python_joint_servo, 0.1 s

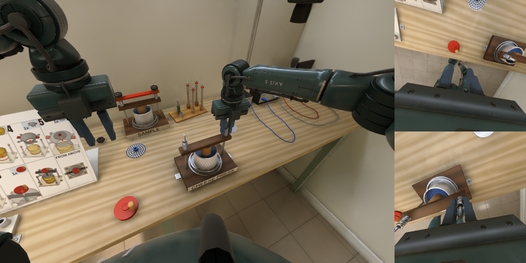R joints 96 16 -101 71 -82 83 -147, 543 -61 173, 0 1 -100, 37 -93 -1, 17. L joints 124 62 -101 125 -65 97 -87, 335 235 315, -1 -1 -100, 49 -87 0, 31. Torso joints 493. Base. Head 5 42. Camera 113 7 547, 74 6 -67, 9 -100 0
right.servo_j([1.669, 0.273, -1.756, 1.240, -1.427, 1.446, -2.570])
right.gripper.move(0.017)
left.servo_j([2.173, 1.081, -1.755, 2.183, -1.131, 1.694, -1.519])
left.gripper.move(0.031)
torso.move(0.493)
base.move(0.000, 0.000, 0.000)
head.move(0.086, 0.734)

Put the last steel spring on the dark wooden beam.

right.gripper.move(0.031)
head.move(0.083, 0.734)
